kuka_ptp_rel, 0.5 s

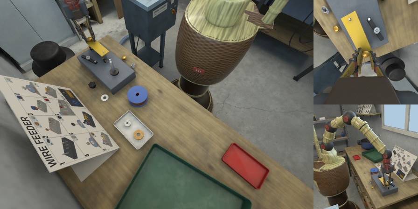R joints 65 31 32 76 0 41 -114, 306 -584 893, 0 -1 -100, 77 -64 0, 23. Torso joints 268. Camera 748 3 1438, -40 -17 -90, -43 90 2

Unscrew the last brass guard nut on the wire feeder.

PTP_REL {A1 0.01, A2 -0.18, A3 0.08, A4 0.19, A5 0.12, A6 -0.17, A7 -33.50}
GRIP(33.7)
